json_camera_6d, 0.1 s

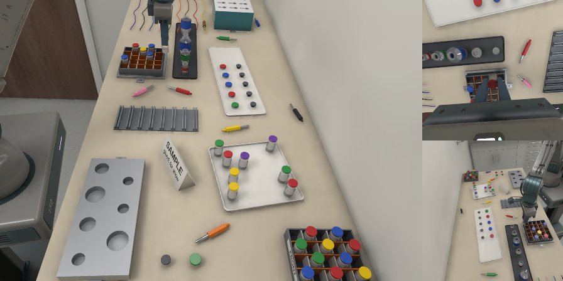R -143 -316 939, -7 69 72, 5 73 -69, 20. Camera 587, 7 -69 -72
{"arm": {"position": [-0.143, -0.316, 0.939], "rotation": [0.996, 0.017, 0.086, 0.047, 0.726, -0.686], "gripper": 0.020}}

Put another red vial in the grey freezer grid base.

{"arm": {"position": [-0.166, -0.341, 0.972], "rotation": [0.996, 0.017, 0.086, 0.047, 0.729, -0.683], "gripper": 0.016}}
